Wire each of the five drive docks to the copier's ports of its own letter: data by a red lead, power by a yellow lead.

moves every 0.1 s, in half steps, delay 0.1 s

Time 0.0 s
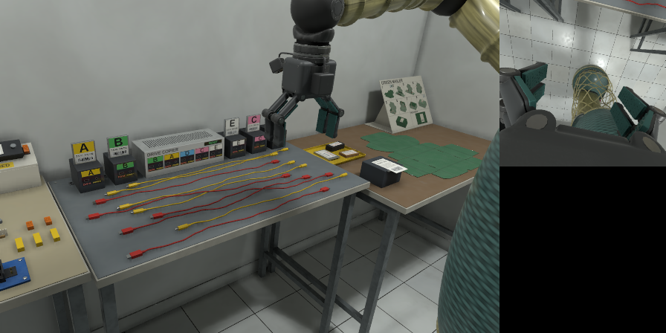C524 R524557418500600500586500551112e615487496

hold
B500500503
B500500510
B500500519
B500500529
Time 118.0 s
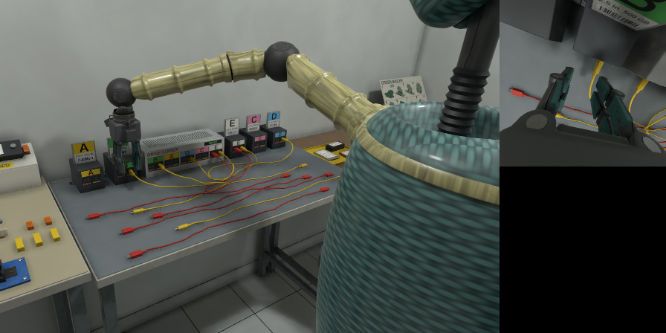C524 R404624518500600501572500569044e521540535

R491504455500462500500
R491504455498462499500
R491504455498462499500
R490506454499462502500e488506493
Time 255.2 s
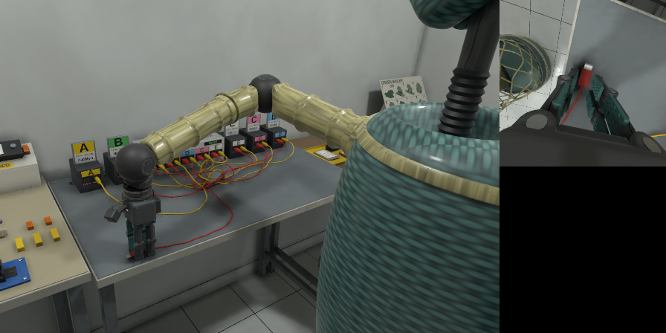C524 R437642440499600499440500580026e511564533

R501502498
hold
hold
hold
R501482498
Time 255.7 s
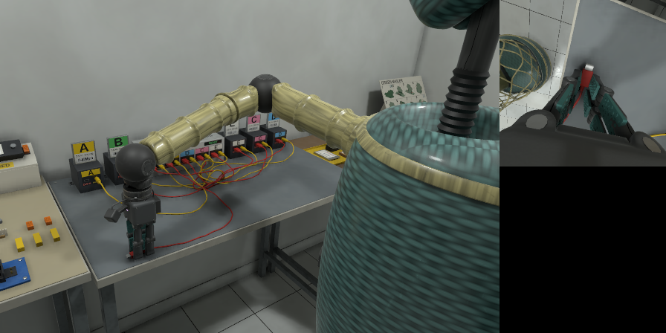C524 R437643440499600499440500580016e511564533

R500462500e507484504
R491448507500510500500e509480505
R483446518500520500500e508476502
R472458532500528500500e508480502
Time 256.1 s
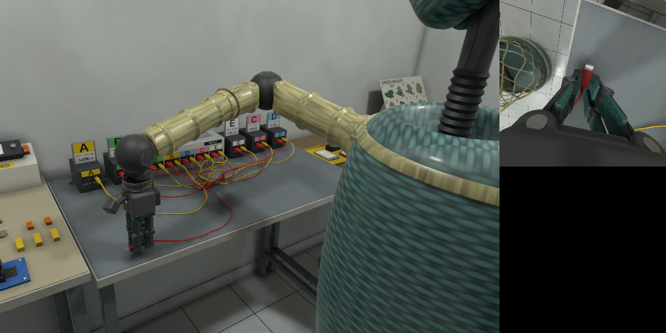C524 R436634441499600499444500583016e513560533

R462472541500534500500e509488505
R459484546500538500500e507492504
R458490547500538500500e505496503
R458494547502538501500e502500501
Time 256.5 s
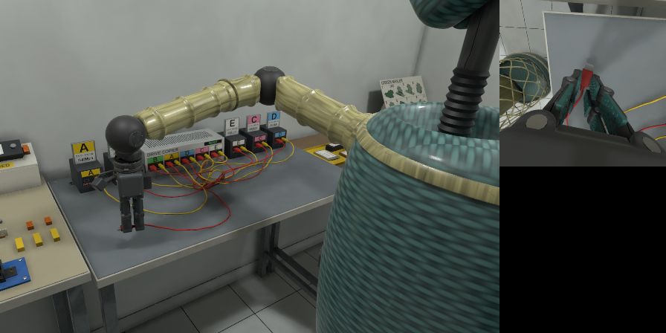C524 R428629450499600499468501595016e514558534

R457496546502538501500
R457498546502538501500
R457496546500538500500e498500499
R458494547500538500500e497502498
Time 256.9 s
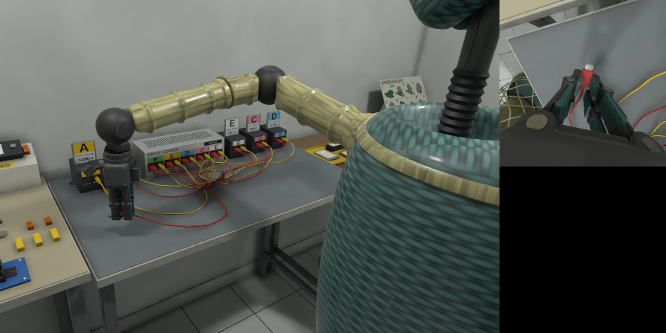C524 R419628460499600499496501600016e514558534

R458496547502538501500e495502497
R457496546502536501500
R457496546502536501500
R458496547502538501500
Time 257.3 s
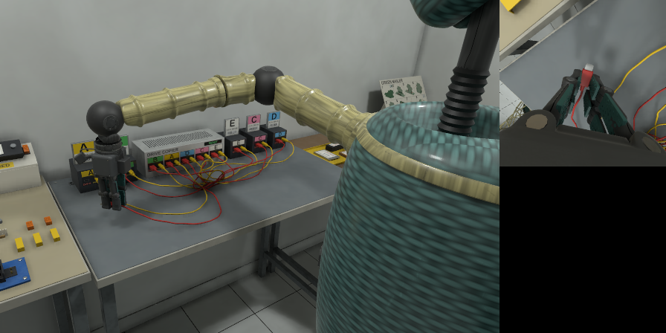C524 R409627471499600500524501597016e512557533

R458496547502538501500e491502492
R457494546502538501500e489506491
R457496546502538501500e485504489
R458494547502538501500e484502488
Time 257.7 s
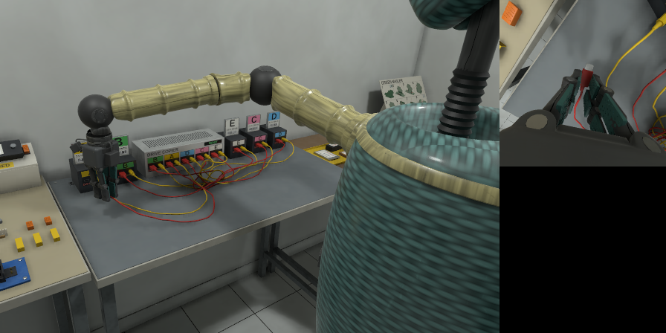C524 R400626481499600500551500586016e509558530

R459496546502538501500
R459498546501538503500
R457498546501536503500
R456500551500526500500e476510481
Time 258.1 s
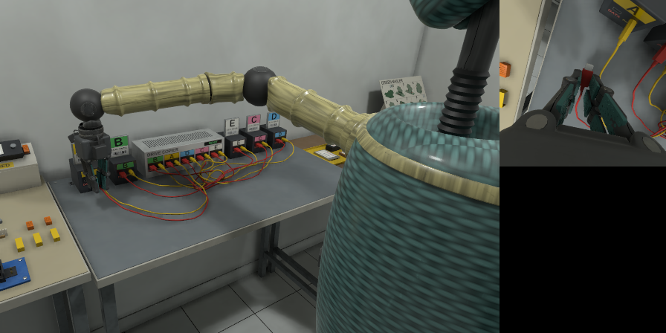C524 R391626492499600500573500568016e505558527

R457506549500516500500
R465522544
R473530535
R483532520
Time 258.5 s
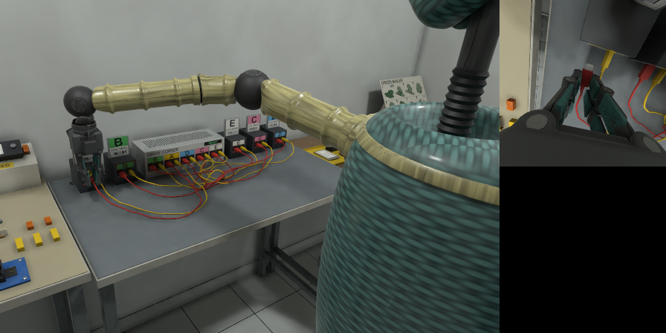C524 R382629502499600500580501560016e500561523

R492526509502500501500
R499514502
R500502500
hold
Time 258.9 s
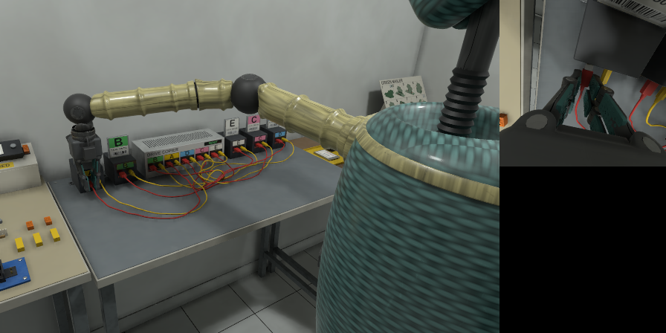C524 R381633504499600500580501560016e499563523

hold
hold
R499498502
R496498502
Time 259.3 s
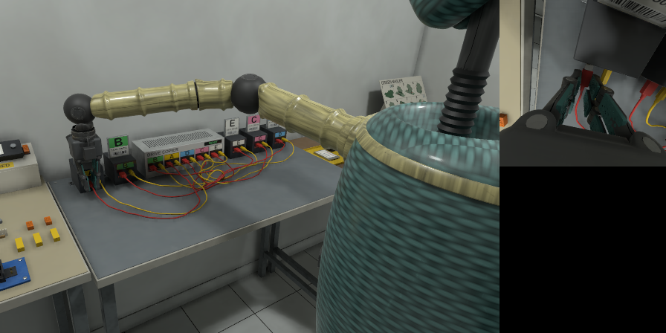C524 R380633504499600500580501560016e499563523

R495500504e497508498
R494500506e497510498
R493500508
R493498508
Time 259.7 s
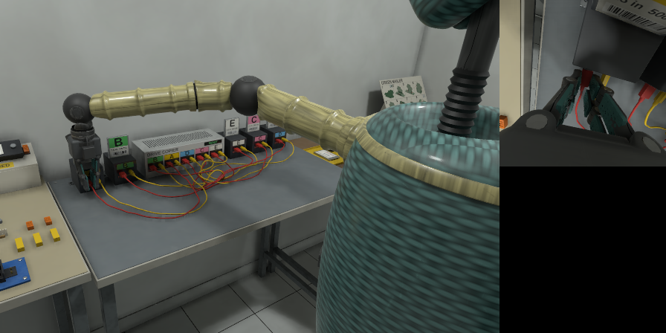C524 R379633506499600500580501560016e498564522

R493498508
R491498511
R491498511
R491498511
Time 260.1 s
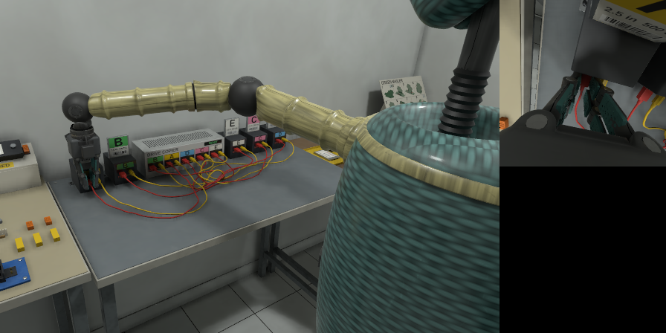C524 R378633507500600500580500560016e497564521

R491498511
R489498515
R487498518
R499502502502500501500
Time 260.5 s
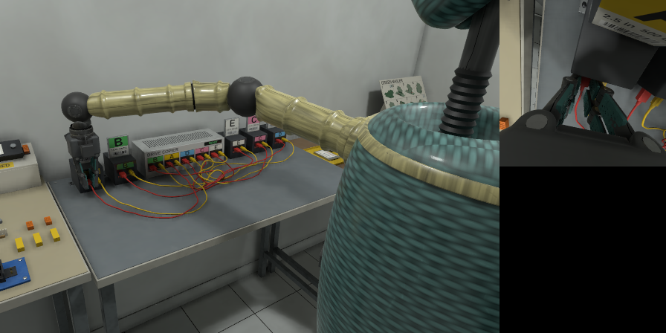C524 R378633507501600499580500560016e496565520

hold
hold
R499500502
hold
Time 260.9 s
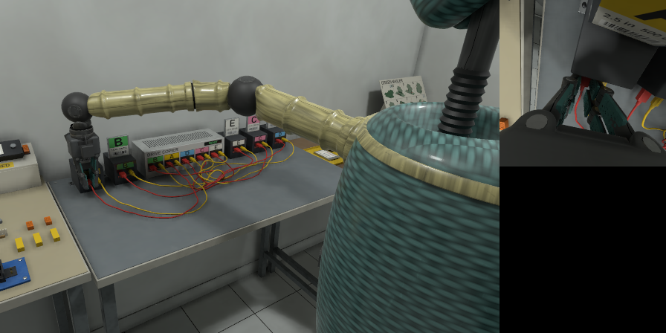C524 R378633507500600500580500560016e497564521

hold
R500500500
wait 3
R500500500500500500510
R500500500500500500506
